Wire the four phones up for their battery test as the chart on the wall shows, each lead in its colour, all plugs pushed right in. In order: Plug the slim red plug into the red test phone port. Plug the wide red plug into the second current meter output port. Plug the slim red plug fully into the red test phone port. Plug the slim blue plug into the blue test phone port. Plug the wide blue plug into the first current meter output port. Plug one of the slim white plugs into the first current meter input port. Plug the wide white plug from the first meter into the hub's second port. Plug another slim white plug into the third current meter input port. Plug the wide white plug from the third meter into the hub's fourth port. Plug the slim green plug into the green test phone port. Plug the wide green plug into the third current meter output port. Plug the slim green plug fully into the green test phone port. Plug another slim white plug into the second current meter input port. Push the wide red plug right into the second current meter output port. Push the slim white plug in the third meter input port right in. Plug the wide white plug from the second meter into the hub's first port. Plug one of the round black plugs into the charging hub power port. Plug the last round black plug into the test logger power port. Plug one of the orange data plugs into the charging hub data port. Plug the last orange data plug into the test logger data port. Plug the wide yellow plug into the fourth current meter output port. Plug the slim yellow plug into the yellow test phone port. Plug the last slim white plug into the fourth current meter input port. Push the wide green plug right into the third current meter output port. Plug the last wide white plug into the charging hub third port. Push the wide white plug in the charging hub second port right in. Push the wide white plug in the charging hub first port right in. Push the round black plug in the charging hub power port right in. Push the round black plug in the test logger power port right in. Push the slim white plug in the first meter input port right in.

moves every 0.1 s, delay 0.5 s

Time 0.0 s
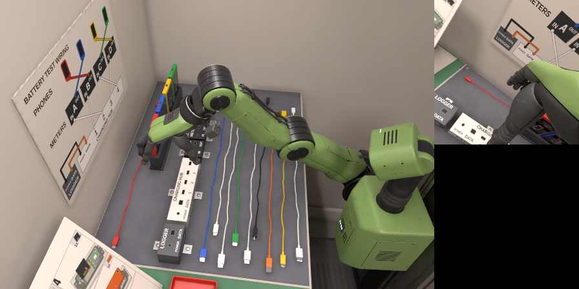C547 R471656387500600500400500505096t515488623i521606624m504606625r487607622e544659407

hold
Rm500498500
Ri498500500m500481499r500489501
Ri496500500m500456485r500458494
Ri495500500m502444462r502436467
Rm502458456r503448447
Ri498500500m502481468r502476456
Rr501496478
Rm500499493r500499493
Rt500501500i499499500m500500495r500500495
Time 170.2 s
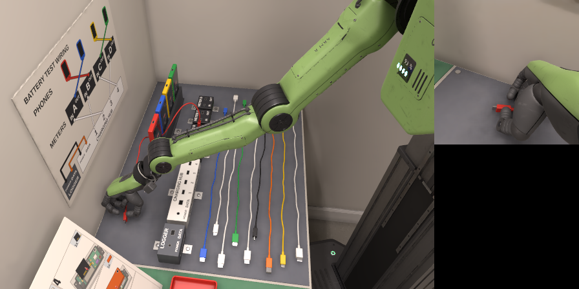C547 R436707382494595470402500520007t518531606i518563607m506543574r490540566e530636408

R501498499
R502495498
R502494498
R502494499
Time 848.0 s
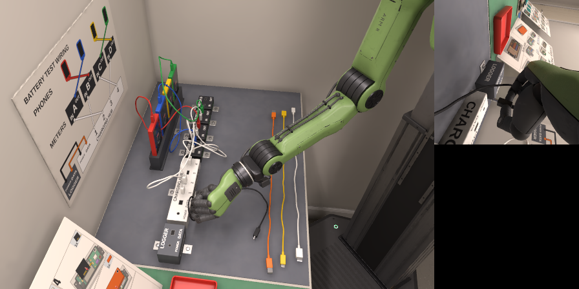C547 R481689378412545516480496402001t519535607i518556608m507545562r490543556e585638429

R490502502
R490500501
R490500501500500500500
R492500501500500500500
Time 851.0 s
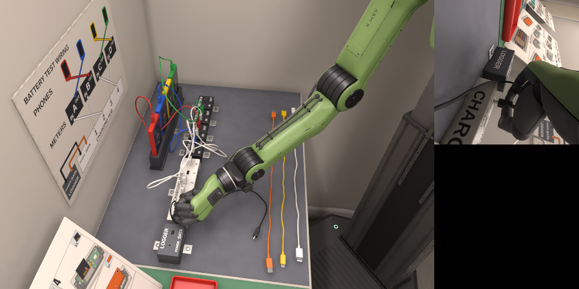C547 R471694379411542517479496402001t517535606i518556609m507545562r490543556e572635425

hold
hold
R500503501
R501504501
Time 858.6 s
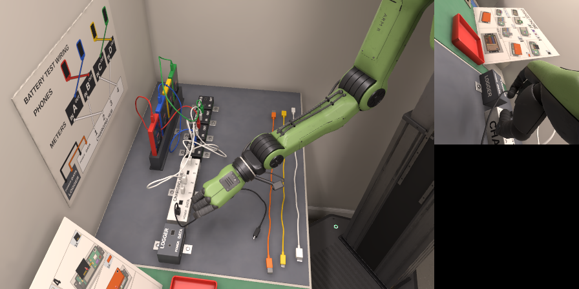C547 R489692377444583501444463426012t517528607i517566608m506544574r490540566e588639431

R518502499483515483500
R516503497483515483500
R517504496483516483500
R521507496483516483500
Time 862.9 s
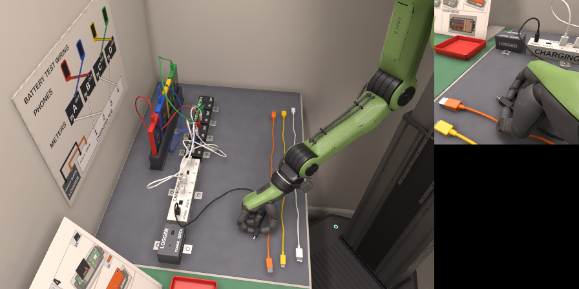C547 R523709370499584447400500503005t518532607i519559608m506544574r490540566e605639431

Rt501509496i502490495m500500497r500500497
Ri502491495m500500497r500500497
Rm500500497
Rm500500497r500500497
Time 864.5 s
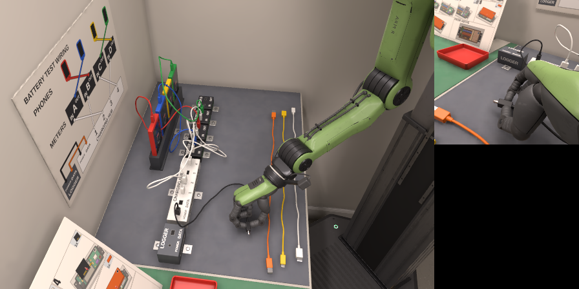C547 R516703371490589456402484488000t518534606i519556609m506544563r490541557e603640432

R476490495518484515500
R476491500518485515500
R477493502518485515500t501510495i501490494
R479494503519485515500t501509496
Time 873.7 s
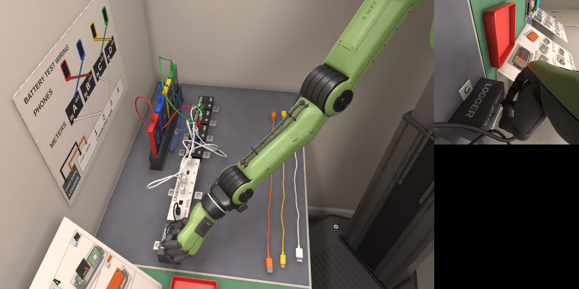C547 R468695356419556514486504401001t517535606i519559607m506544570r490540562e558623408

R499499500500500501500
hold
hold
Rt500504500i501495500
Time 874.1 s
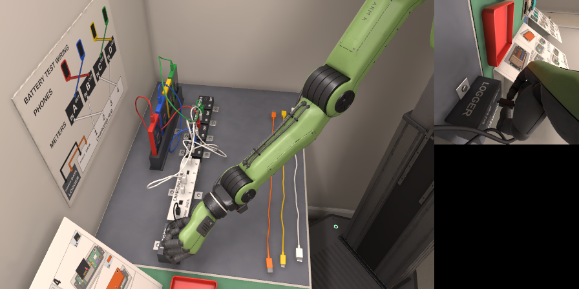C547 R467693356415551512486501401006t518532607i518562608m506544574r490540566e559624409

hold
hold
Rt500498500i499500500
Rt501506496i501492496m500500498r500500498
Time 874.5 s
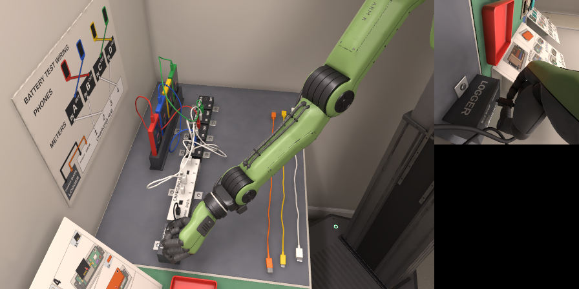C547 R467693356414549512486501401005t518533606i518562608m506544574r490540566e559624409

Rt502514491i503485491m500500497r500500497
Rt502520488i504481488m500500497
Rt502519488m500500497r500500497
Rm500500497r500500497
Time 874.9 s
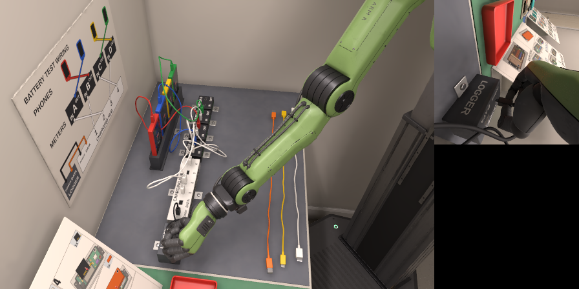C547 R467693356414549512486501401001t518535607i519559608m506544575r490540566e559624409

Rt502520487i504481487m500500497
Rm500500497r500500497
Rm500500497
hold
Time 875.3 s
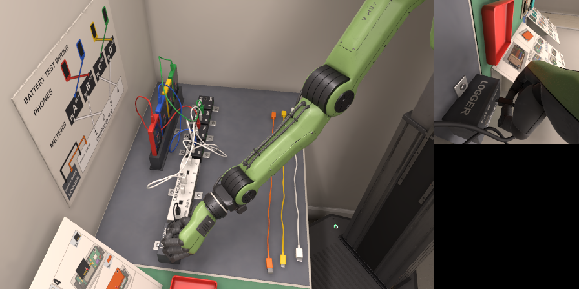C547 R467693356414549512486501401000t518536606i519557608m506544572r490540563e559624409

Rm500500497r500501498
hold
hold
R500501501m500501498r500501498
hold
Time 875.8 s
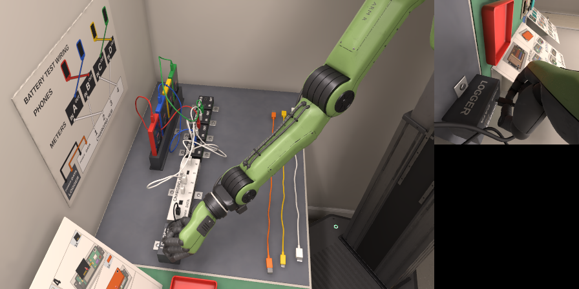C547 R467693356414549512486501401000t518536606i519557608m506544567r490540559e559624409

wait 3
R501502501
R502503502
R503504503
R503504503
R502505503
R502506503
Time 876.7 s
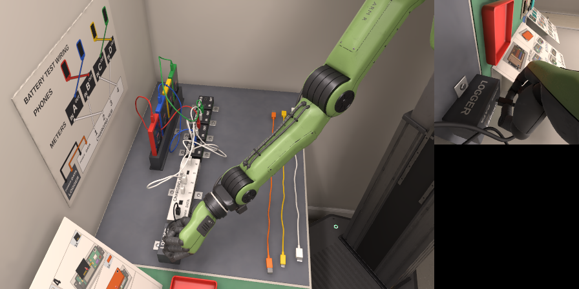C547 R467693356414549512486501401000t518536606i519557608m506545563r490542556e559624409

hold
R503507502
R504508503
hold
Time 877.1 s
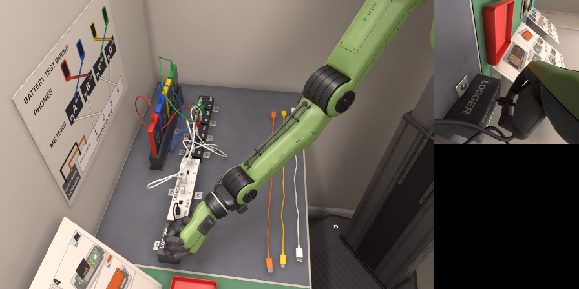C547 R467693356414549512486500401000t518537606i518558608m506545563r490542556e559625409

R504509504
R504509503
R504510503501500498500
hold
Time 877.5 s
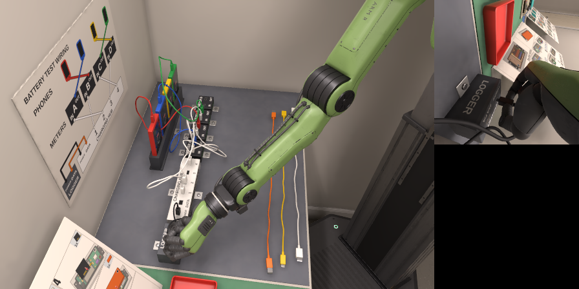C547 R467693356413548512486500401000t517537606i518558608m506545563r490542556e559624409

hold
hold
hold
hold
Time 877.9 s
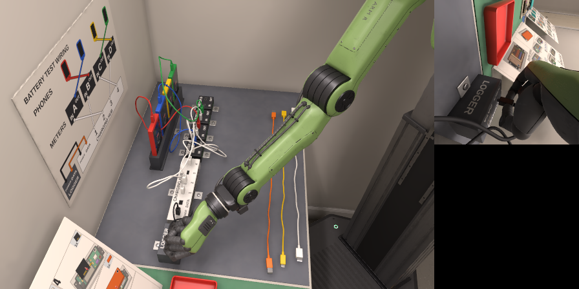C547 R468693357413548512486500401000t517537606i518558608m506545563r490542556e559624409

R503510504502500498500
hold
R503511504
R504511504501500498500
R503511504
R503509504501500498500
hold
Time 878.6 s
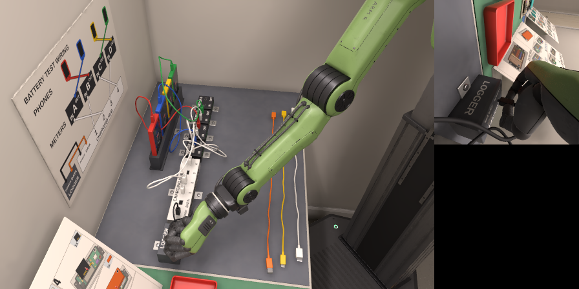C547 R468694357414549512486500401000t516537606i518558608m506545563r490542556e558624409

R504509504502500498500
hold
hold
R502505502501500499500t504519488i505479486r500501500
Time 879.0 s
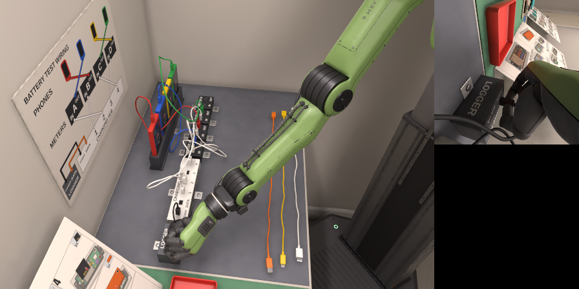C547 R467695357414550512486500401000t516537606i518558609m506545563r490542556e557623408

R500502500500500499500t503514492i503484490m500499502r500500502
R500502500500500500500t502504498i501495496m500500506r500499505
R501502500t501496501i499503499m500499510r500496507
R503502500t501495501i499504499m500499509r500498507
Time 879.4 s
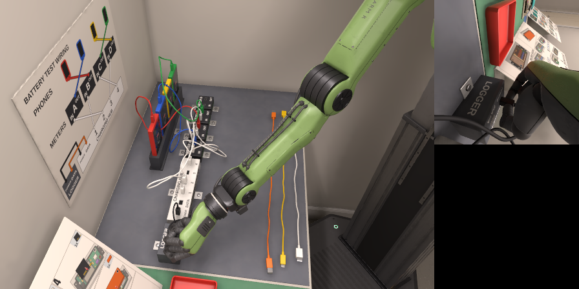C547 R467695357415551513486500401000t516537606i518558609m506545563r490542556e557623408

R506501499t501494502i499504500m500499504r500500506
R507498498t501497501m500500502
R510496498500499501500t500499500i500501500
R514494497i500499500
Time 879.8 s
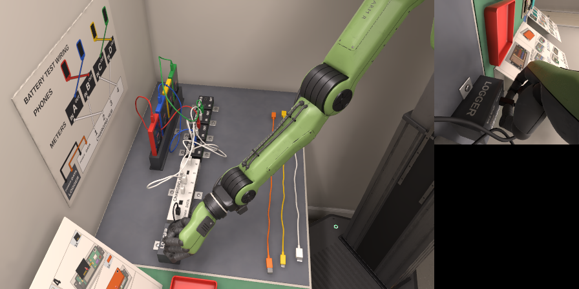C547 R467695357415551513485500401000t517537606i519558609m506544565r490542558e557623408

R517493496499499500500i500499500
R512495498
hold
R500500500
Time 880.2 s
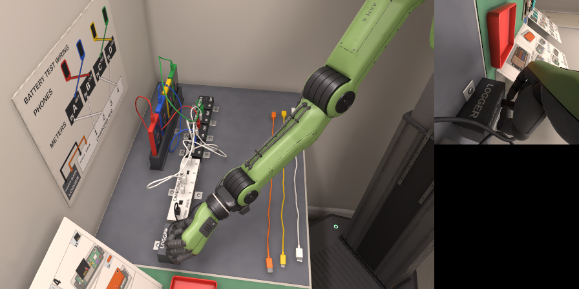C547 R469695356415551512486500401006t518532607i518562608m506543573r490540566e560625409

hold
R501499499t500496500i500504500
R507495497498500499500
R512490496496501498500
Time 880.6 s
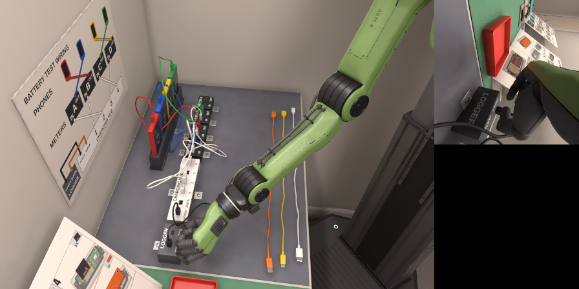C547 R475693355415551511487500401006t518532607i518562608m506543574r490541566e569630411

R508478497496502495500
R501468500498502491500
R496464505500502489500
R495466510501502489500
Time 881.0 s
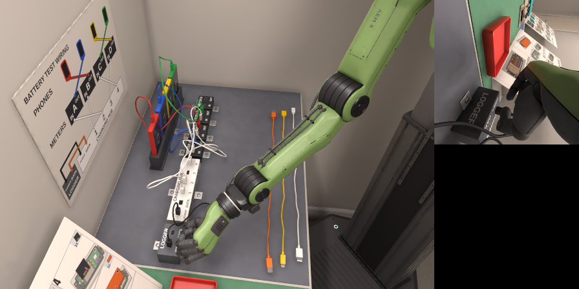C547 R475692355415551511487500401007t518531607i518563608m506543574r490541566e570630411

R496468515503502489500
R500469518505502489500
R504471521507501488500
R507474524508501488500
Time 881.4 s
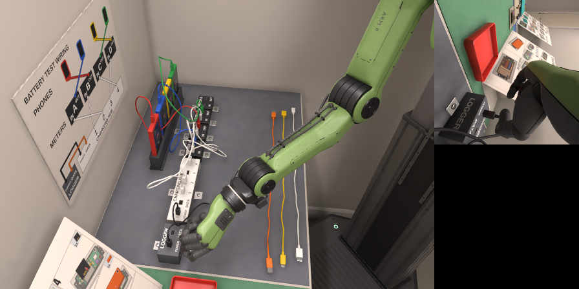C547 R478684354419558510485496401012t518528607i518566608m506543574r490541566e576633413

R511478528510500488500
R516482532512499488500
R521487536514498487500
R526492540516496486500
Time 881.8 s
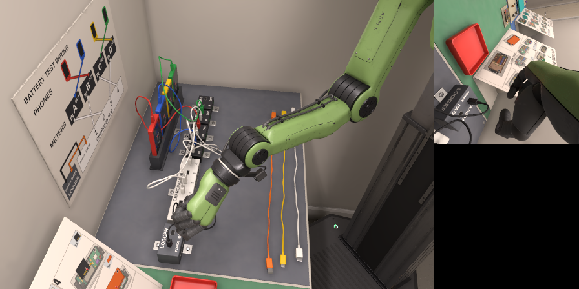C547 R478670360430570515482503402012t518528607i518566608m506543574r490541566e575633415

R532501543519493485500
R535511545520489484500
R536522544520486484500
R535531542519483485500
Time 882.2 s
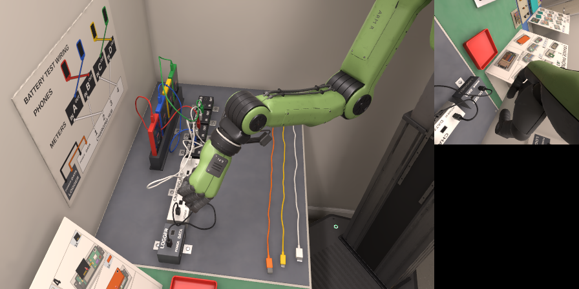C547 R483661371443578525484520403012t518528607i518566608m506543574r490541566e573633417

R535538538517480486500
R534543535515479486500
R534546532512479487500
R532545528509479489500
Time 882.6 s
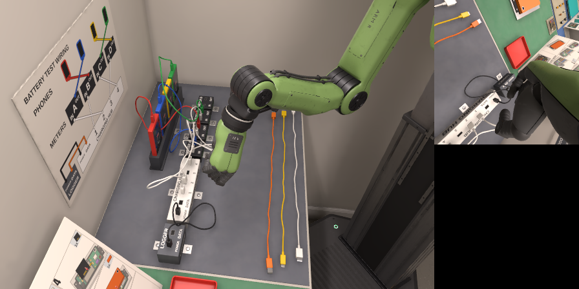C547 R497660389456580541501546411012t518528607i518566608m506543574r490541566e573635423

R526536521506484491500
R517524514504490494500
R508512506502495497500
hold
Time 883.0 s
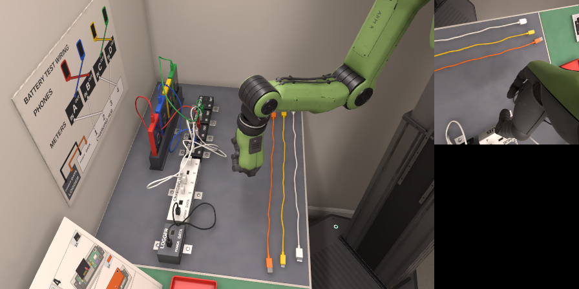C547 R513675406459577549535562430012t518528607i518566608m506543574r490541566e581638432

hold
R501500500500500500500
R501499500
R500494500e500495500
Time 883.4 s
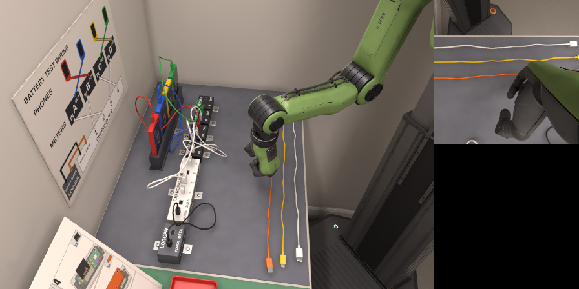C547 R524691415458578547558563447012t518528607i518566608m506543574r490541566e589639438

R500487499e500487500
R500482499e500481500
R500483500e500482500
R500489500e500488500
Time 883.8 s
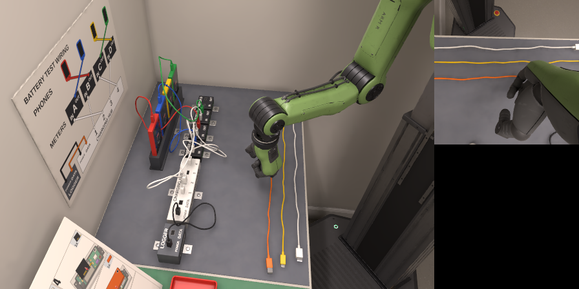C547 R524692416458578546559562449012t518528607i518566608m506543574r490541566e589639438

hold
R500500500
hold
hold
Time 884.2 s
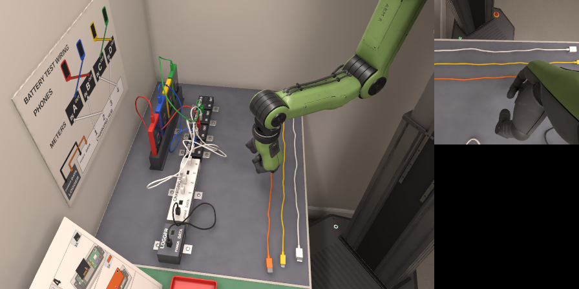C547 R524686415458578546559562449012t518528607i518566608m506543574r490541566e589635438

B500500499
B503500491
B507500476
B511500458
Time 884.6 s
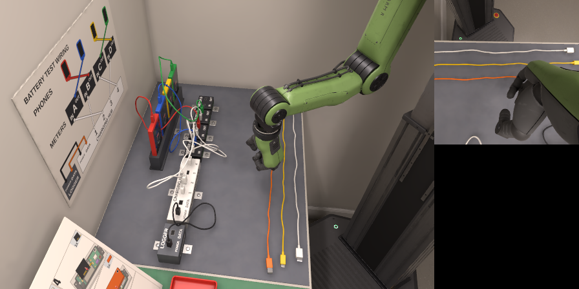C547 R524684416458578546559562449012t518528607i518566608m506543574r490541566e589632438

B515499444
R499500501 B518499435
R500500501 B519499431
B519499432
B517499438
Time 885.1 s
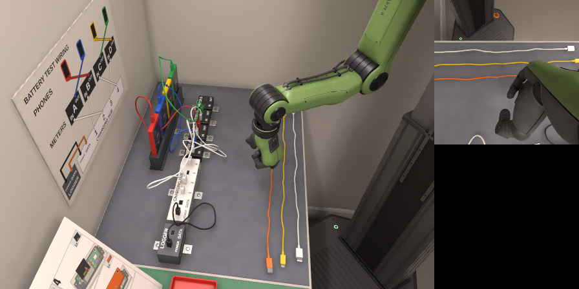C547 R524684418459578548557562447012t518528607i518566608m506543574r490541566e589632439

B514499449
B510499464
B505500481
hold
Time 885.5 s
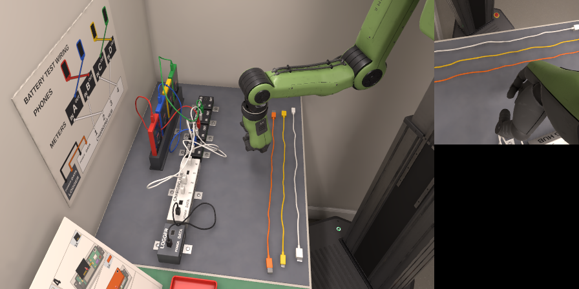C547 R520684435469578554547562437012t518528607i518566608m506543574r490541566e588632443

R500499499
hold
hold
hold
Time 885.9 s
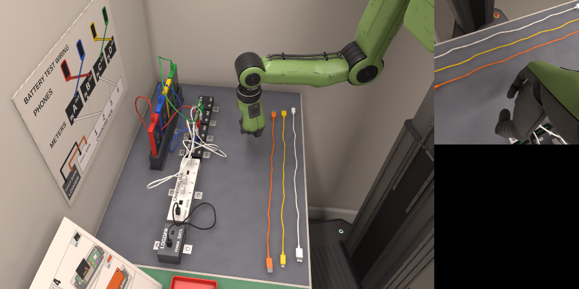C547 R520684450478578558537562431012t518528607i518566608m506543574r490541566e589632448

R500507508502496497500
R503514517503492494500
R510517525504488489500
R516517529504484485500
